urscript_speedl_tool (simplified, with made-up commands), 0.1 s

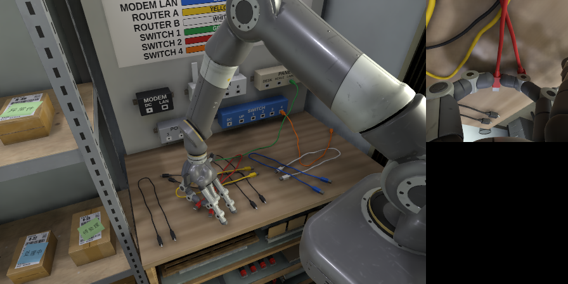R -71 700 600, 0 99 -17, 83 -9 -55, 8, tips 0 -17 157, 30 112 167, 0 14 158, -30 112 167. Base. Camera 711, -2 59 81, 100 4 0

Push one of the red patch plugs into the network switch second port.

speedl(in_tool([-0.018, 0.012, -0.122, 0.00, 0.00, 0.00]), a=5)
rq_move(255)
set_thumb([0.000, -0.028, 0.022])
set_index([0.000, -0.022, 0.017])
set_middle([0.000, 0.041, 0.034])
set_ring([0.000, -0.028, 0.020])
set_base([0.000, 0.000, 0.00])
